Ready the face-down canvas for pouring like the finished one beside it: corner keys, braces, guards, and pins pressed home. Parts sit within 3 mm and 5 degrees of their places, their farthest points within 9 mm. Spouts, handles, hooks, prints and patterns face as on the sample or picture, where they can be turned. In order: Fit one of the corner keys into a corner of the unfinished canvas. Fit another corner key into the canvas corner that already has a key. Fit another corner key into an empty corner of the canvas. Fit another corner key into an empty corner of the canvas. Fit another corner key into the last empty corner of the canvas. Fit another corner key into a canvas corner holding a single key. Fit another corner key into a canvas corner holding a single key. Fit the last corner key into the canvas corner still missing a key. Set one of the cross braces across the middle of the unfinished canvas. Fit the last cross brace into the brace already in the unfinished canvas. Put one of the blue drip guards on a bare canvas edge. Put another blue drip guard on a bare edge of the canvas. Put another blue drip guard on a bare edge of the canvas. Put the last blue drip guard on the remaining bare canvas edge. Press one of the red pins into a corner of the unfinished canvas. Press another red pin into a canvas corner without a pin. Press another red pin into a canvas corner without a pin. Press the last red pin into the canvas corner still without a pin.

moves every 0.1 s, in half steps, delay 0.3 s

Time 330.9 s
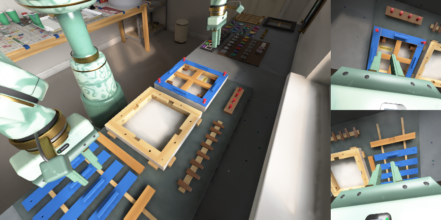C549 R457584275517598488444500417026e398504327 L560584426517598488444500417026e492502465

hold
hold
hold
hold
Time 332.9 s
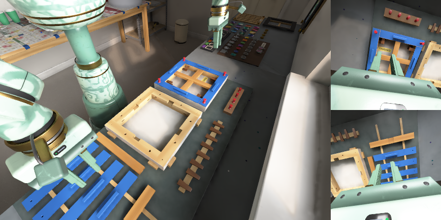C549 R457584274517598488443500418026e393520327 L560584424517598488443500418026e493516471

R497498499e498542497 Le506538510
Re501542497 Le506538510
R499498498500502500500e503542496 L498498501e507538508
Re505542497 Le507538508
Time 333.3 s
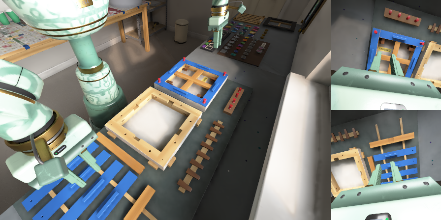C549 R457584274517598488443500417026e392529327 L560584424517598488443500418026e494524474

R500500500e505542497 Le508536507
Re505542497 Le510536506
R498500501e507540496 Le509536504
Re509540495 Le509534504
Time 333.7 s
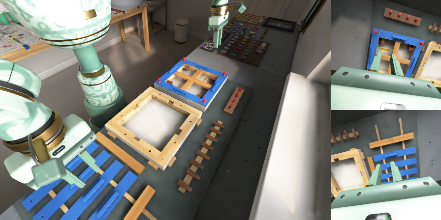C549 R457584274517598488443500418026e392538326 L560584424517598488443500418026e495532477

Re511538496 Le511534503
Re511538496 Le511534503
Re513538495 Le511534503
Re514538497 L500500500e513532502
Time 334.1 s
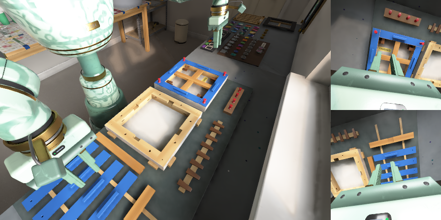C549 R456584274517598488443500418026e393547325 L560584424517598488443500418026e497539478

R498500501e516538496 Le513532502
Re516532496 Le513528502
Re514526497 Le510522501
Re512520498 L498500501e507516501
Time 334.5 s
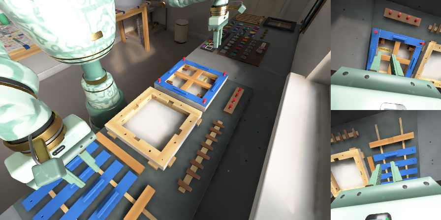C549 R457584274517598488443500418026e396555324 L560584424517598488443500418026e499546478

Re509516500 Le505514502
Re508514498 Le504512500
R498502501
hold
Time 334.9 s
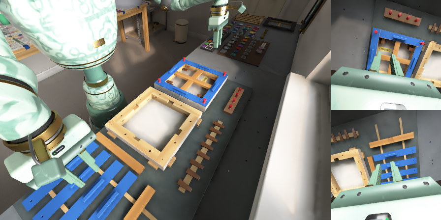C549 R457584274517598488443500418026e398561324 L560584424517598488443500418026e502551479

Re503504501 Le503502501
hold
hold
hold
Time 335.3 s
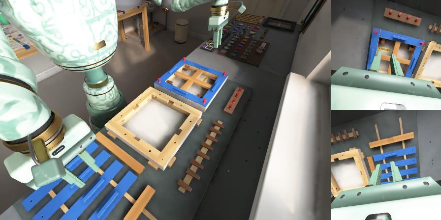C549 R457584274517598488443500418026e399563324 L561584424517598488443500418026e502553479

R500500500
hold
R500498500
Re506510499 L500498500e504508500
Re513518499 Le508514502
Re516522500 L498500501e511516503
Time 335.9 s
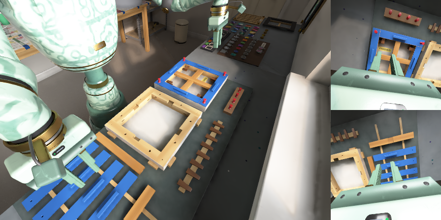C549 R457584274517598488443500418026e400563324 L560584424517598488443500418026e503553479

R500500500e513518499 L500500500e508512502
Le504508500
hold
hold
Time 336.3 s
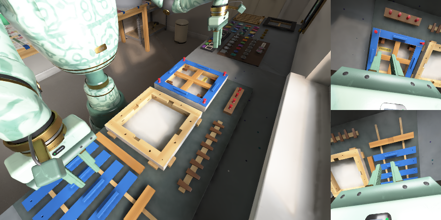C549 R457584274517598488443500418026e402566324 L560584424517598488443500418026e504555479

R498500501
hold
hold
R498498501
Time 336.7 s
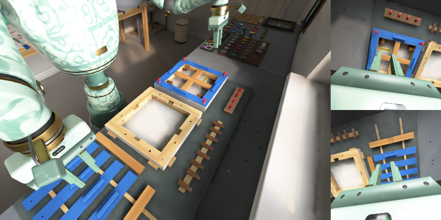C549 R457584274517598488443500418026e403567324 L561584424517598488443500418026e505556479

hold
R500498500e509508500 L498498501e505506502
R500498500e513516499 Le508510502
Re510518492 Le511514503
Re485512469 Le513512502
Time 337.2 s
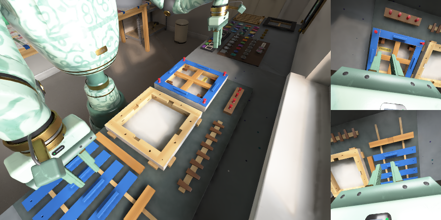C549 R456584274517598488443500418026e403567324 L560584424517598488443500418026e505556479

Re465508449 Le515514503
Re460504440 Le516514505
Re464504442 Le519516505
Re467502445 Le520516507
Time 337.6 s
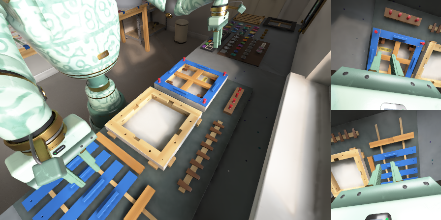C549 R457584274517598488443500418026e403570321 L561584424517598488443500418026e507559480

Re471500448 Le522514506
Re476500452 L498496501e523512508
Re480500456 Le523512508
R498500501e482500460 Le523510508
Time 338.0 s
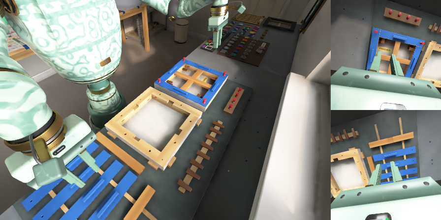C549 R457584274517598488443499418026e396571309 L561584424517598488443500418026e510562481

Re484500463 Le521508509
Re489500467 Le520508507
Re492500470 Le520508507
R500500500e492500470 L498500501e520508507
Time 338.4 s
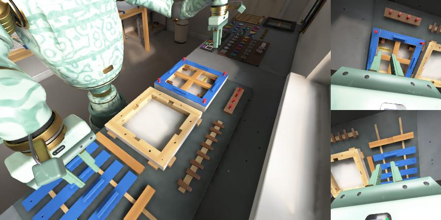C549 R457584274517598488443500418026e392571300 L560584424517598488443500418026e515565483

Re493500472 Le520508507
Re495502475 Le518508504
R497500499e497502481 L500500500e515506503
Re497502486 Le511506503
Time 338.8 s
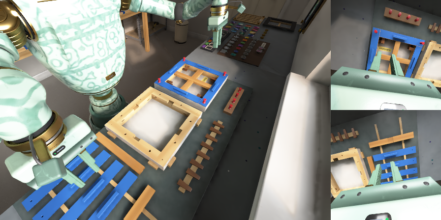C549 R457584274517598488443500418026e390571293 L560584424517598488443500418026e519566484

Re499502489 Le508504502
Re500502491 Le507504501
hold
R500502500 L498502501
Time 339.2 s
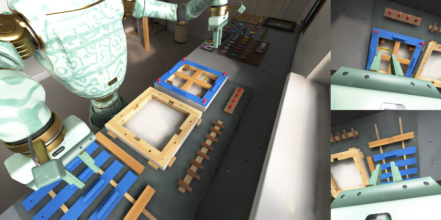C549 R457584274517598488443500418026e389571289 L561584424517598488443500418026e522568485

hold
hold
hold
L498508485
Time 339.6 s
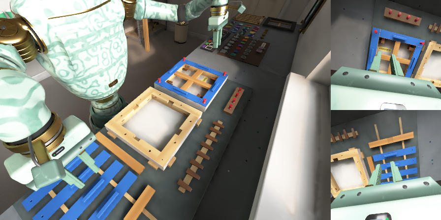C549 R457584274517598488443500418026e389572288 L560584424517598488443500418026e523568485

L497516465e508500482
R498500501 L493532433e513500461
L491544405499500498500
L489554385
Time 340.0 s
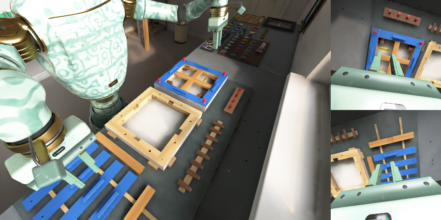C549 R457584274517598488443500418026e389572288 L560585422517598488443500418026e523569485

L487560377
L486560375499502498500e489548389
L486560375498500497500e480548385
L485560374
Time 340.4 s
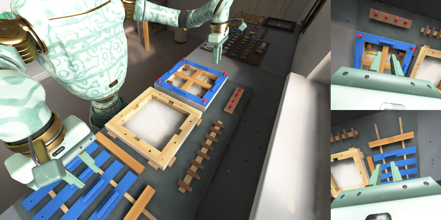C549 R456584274517598488443500418026e389572288 L559595402517598488443500418026e526571472

L485562374496500497500
L487560373
L488562379498500497500e450508388
L489572394e449502405
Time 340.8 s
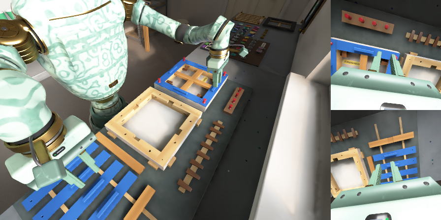C549 R457584274517598488443500418026e389572288 L556607376518598488443501418026e522580448

L488582417498500497500
L493570451
L497550479
L500526496
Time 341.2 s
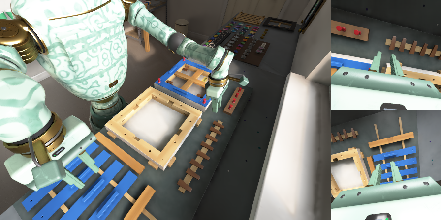C549 R456584274517598488443500418026e389572288 L554622353519597488443501418026e513581425

hold
hold
hold
L501510502
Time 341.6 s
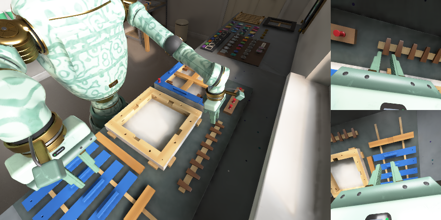C549 R457584274517598488443500418026e389572288 L553630348520597487443501418026e509581419

L503522501499500498500
L501524502
L500520500
hold
L498502501500500500474
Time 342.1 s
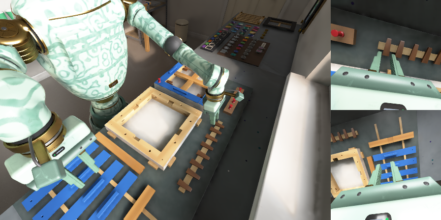C549 R456584274517598489443500418026e389572288 L554633348521597487443501418026e508582419

L498498501
hold
hold
L500496500
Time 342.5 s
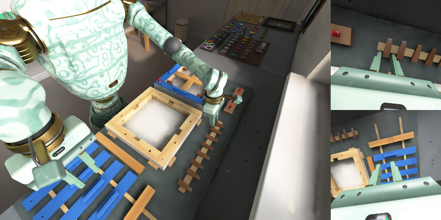C549 R456584274517598489443500418026e389572288 L554635348521597487443501418020e508583419

L498484501
L495466498
L478450494
L456442486
L421458473
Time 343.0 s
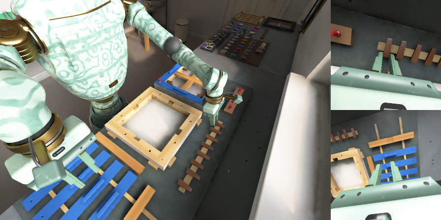C549 R457584274517598489443500418026e389572288 L554634348521597487443501418019e508583420

L394480461
L376496454
L373498452e459516468
L373500452499500503500e456510462
